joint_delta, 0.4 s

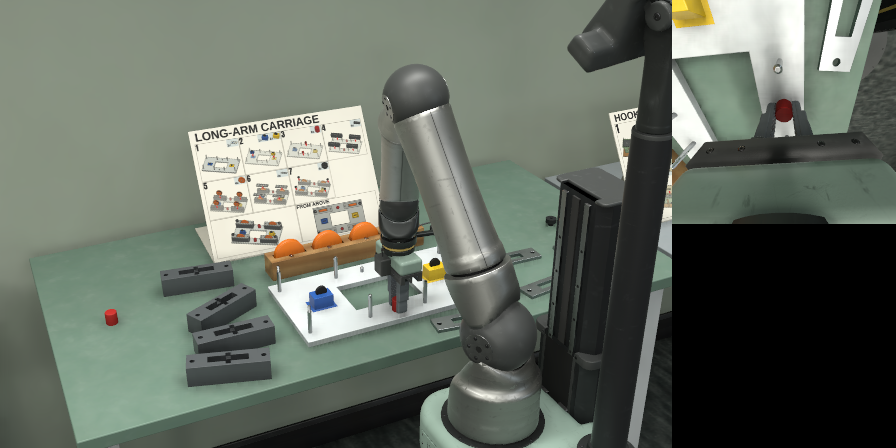R joints 65 23 -33 128 23 34 -115, 14 -385 30, 0 0 -100, 0 100 0, 23. Torso joints 465. Base. Camera 704 950 959, -35 -82 -45, -92 40 -3

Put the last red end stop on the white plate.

R494492494498491509506515 B500500500
